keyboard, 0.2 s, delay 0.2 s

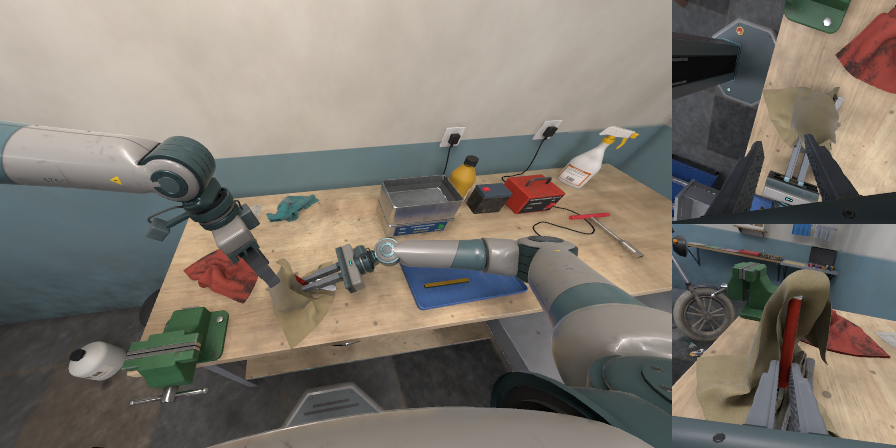R -88 616 308, -91 37 -19, -21 -2 98, 14. L -149 430 247, 25 97 -5, -56 19 81, 54. Base. Head -8 48. Camera 1575, 0 75 67, 100 0 0

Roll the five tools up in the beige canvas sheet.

R> x10 L> d1 f6 s10 i1 e7 j1
